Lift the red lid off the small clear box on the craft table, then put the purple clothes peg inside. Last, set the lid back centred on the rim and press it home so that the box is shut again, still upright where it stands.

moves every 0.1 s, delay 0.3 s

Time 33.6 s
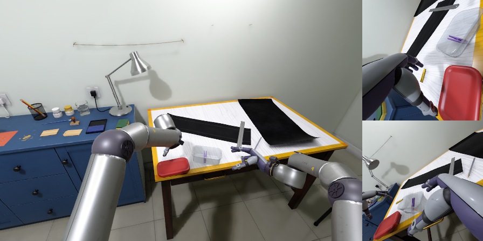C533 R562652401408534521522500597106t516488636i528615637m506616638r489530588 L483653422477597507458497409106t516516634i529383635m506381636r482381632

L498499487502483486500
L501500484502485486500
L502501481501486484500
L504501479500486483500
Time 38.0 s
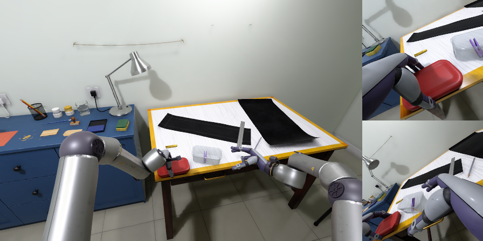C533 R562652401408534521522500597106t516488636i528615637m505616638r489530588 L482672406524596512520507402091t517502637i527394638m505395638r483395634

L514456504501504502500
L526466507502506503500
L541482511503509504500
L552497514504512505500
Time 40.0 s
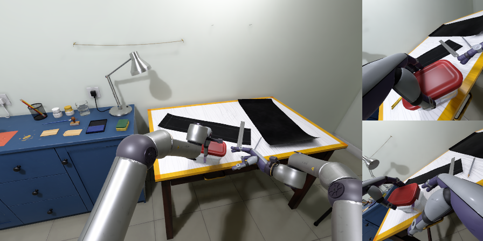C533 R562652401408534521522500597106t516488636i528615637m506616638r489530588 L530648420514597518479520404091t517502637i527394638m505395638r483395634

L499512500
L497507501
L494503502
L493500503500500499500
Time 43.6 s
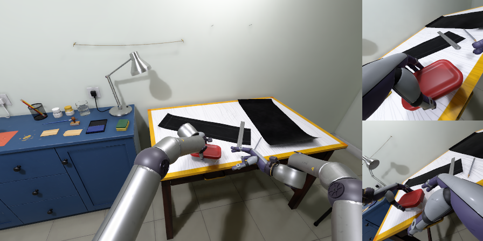C533 R562652401408534521522500597106t516488636i528615637m506616638r489530588 L526663427522597502480506402091t518503637i527395638m506396637r483396634

L501497499
L500494499
L500491500
L500490501
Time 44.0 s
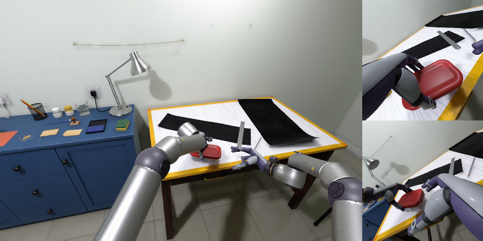C533 R562652401408534521522500597106t516488636i528615637m506616638r489530588 L526662426522598500480505402091t518502637i527395638m505395638r483396634

L500492501
L499495500
hold
hold
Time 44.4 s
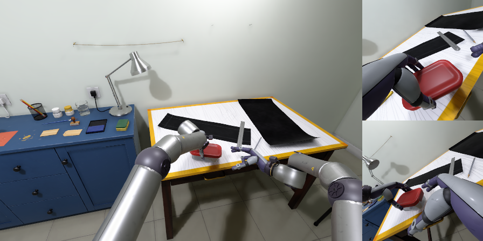C533 R562652401408534521522500597106t516488636i528615637m505616638r489530588 L527659426522598500480505402091t518503637i527395638m506395638r483396634

L500499501
L500496505500494500500
L500494509500487500500
L499496513500482500500
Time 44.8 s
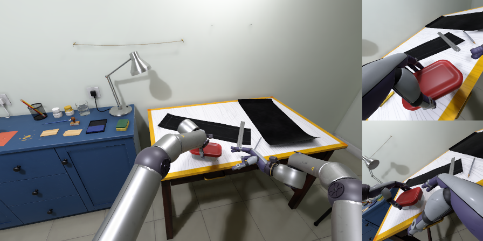C533 R562652401408534521522500597106t516488636i528615637m505616638r489530588 L526658426522598500480504402091t518503637i527395638m505395638r483396634

L499500516500479500500
L500505515501480500500
L500510512501484500500
L500513507500491500500
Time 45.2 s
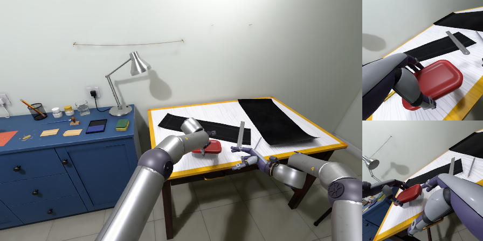C533 R562652401408534521522500597106t516488636i528615637m506616638r489530588 L526657430522598504496504400091t518503637i527395638m506395638r483396634

L501513502
L500508501
hold
hold
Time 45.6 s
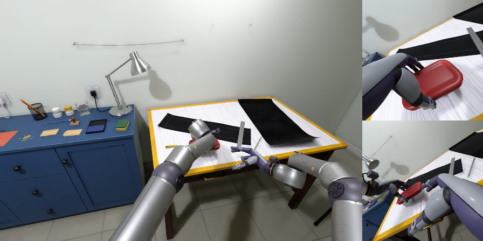C533 R562652401408534521522500597106t516488636i528615637m506616638r489530588 L526660435520598509520504402091t518503637i527395638m505395638r483396634

hold
Lt500472500i499515501m500508500r500504500
Lt499500500i500499500m500499500r500499500
Lt500501500
Lt500501500i500499500m500499500r500498500
Lt500501500i500499500m500498500r500498500
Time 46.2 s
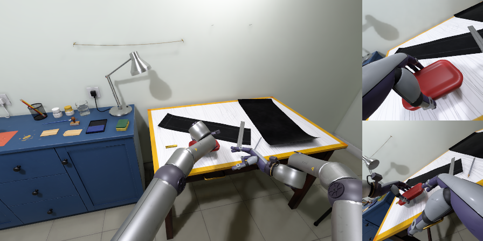C533 R562652401408534521522500597106t516488636i528615637m505616638r489530588 L526662435520598509520505402092t518503637i527394638m505395638r483395634

Lt500501500i500498500m500497500r500497500
Lt500507499i501492499m500491500r499491500
Lt499509498i501489497m500489499r499489498
Li501493498r499491498
hold
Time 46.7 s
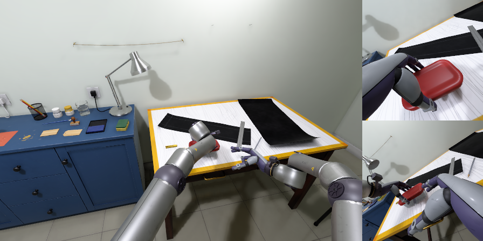C533 R562652401408534521522500597106t516488636i528615637m506616638r489530588 L526662435520598509520505402100t517507636i528391638m505391638r483392634

hold
hold
L500493499
L500480498
L498470495
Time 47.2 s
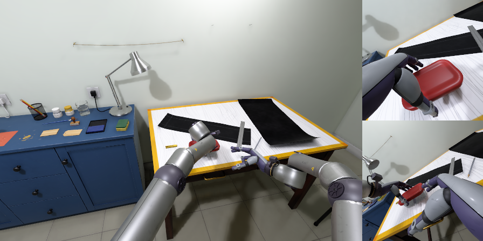C533 R562652401408534521522500597106t516488636i528615637m506616638r489530588 L526662435520598509520505402106t517516634i529382636m506381637r482381632

L495470489
L493471484
L492468480
L491463477
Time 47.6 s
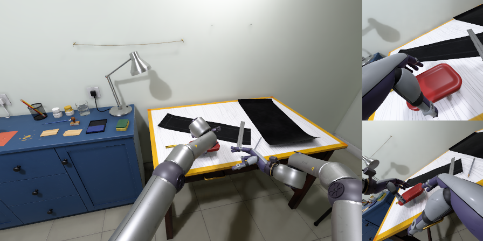C533 R562652401408534521522500597106t516488636i528615637m505616638r489530588 L525655434520598509520505402106t516516634i529382636m506381637r482381632

L491465479
L493472483
L496484490
L498494496
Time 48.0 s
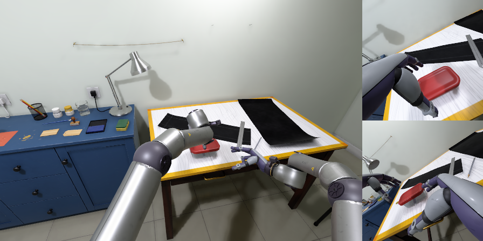C533 R562652401408534521522500597106t516488636i528615637m506616638r489530588 L522640426520597510520505402106t516516634i529382636m505381637r482381632

hold
hold
hold
hold
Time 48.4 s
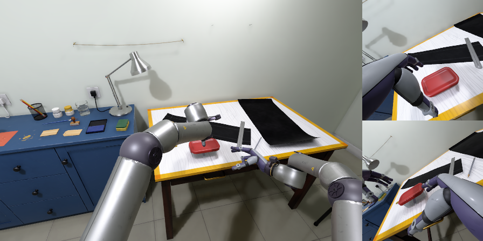C533 R562652401408534521522500597106t516488636i528615637m505616638r489530588 L520632421520597509520505402106t516516634i529382636m505381637r482381632

hold
hold
hold
hold
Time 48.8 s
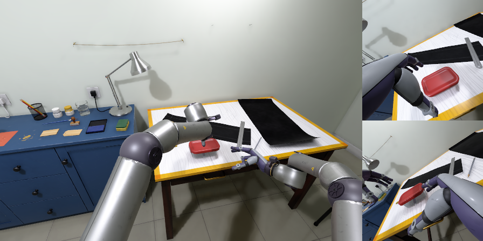C533 R562652401408534521522500597106t516488636i528615637m506616638r489530588 L520632421520598509520505402106t516516634i529382636m505381637r482381632

hold
hold
hold
hold
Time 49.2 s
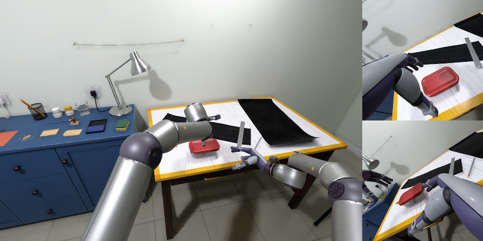C533 R562652401408534521522500597106t516488636i528615637m506616638r489530588 L520632421520598509520505402106t516516634i529382636m506381637r482381632

done
